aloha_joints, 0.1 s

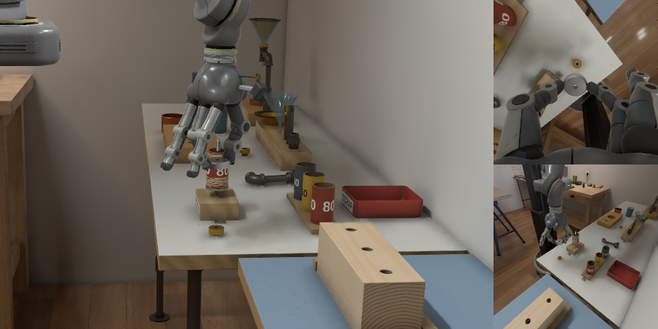R joints 30 44 -21 104 13 43 69, 431 -394 975, 0 1 -100, -83 -56 0, 41, tips 0 -34 175, 30 97 176, 0 30 178, -30 103 174. Torso joints 905. Camera 56 -1859 1330, 28 93 -24, 96 -28 3
[0.529, 0.767, -0.367, 1.809, 0.236, 0.759, 1.204, 0.27, 0.000, -0.034, 0.175, 0.030, 0.097, 0.176, 0.000, 0.030, 0.178, -0.030, 0.103, 0.174, 0.905]

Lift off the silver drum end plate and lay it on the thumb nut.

[0.550, 0.812, -0.353, 1.797, 0.275, 0.712, 1.205, 0.17, 0.000, -0.026, 0.174, 0.030, 0.095, 0.176, 0.000, 0.020, 0.175, -0.030, 0.108, 0.170, 0.905]
